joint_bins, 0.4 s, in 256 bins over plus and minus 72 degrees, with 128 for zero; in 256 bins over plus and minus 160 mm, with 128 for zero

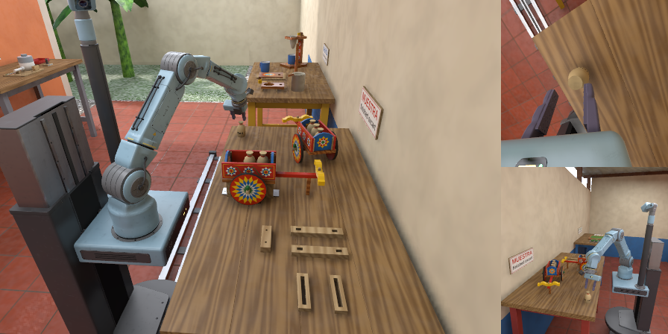R joints -62 38 -1 81 -1 44 148, 366 585 101, 11 39 -91, 96 -27 0, 42. Torso joints 434. Base. Camera 520 -808 637, -8 86 -50, 100 8 -1

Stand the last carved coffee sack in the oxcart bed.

128 129 128 128 128 127 128 147 128 128 128 128
